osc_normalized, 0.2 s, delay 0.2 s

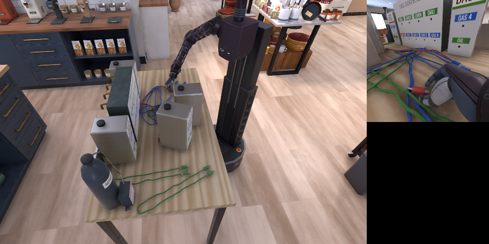R 361 -287 873, 16 68 -72, 98 -20 3, 13, tips 12 21 104, 13 57 105, 5 36 62, -8 34 56, -18 33 50. Base. Camera 1050 806 1830, -42 -57 -71, -80 60 0

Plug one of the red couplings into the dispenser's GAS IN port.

[-0.017, 0.017, 0.000, 0.000, 0.000, 0.000, 0.68, 0.000, 0.000, 0.000, 0.000, 0.000, 0.000, 0.000, 0.000, 0.000, 0.000, 0.000, 0.000, 0.000, 0.000, 0.000, 0.000, 0.000, 0.000]
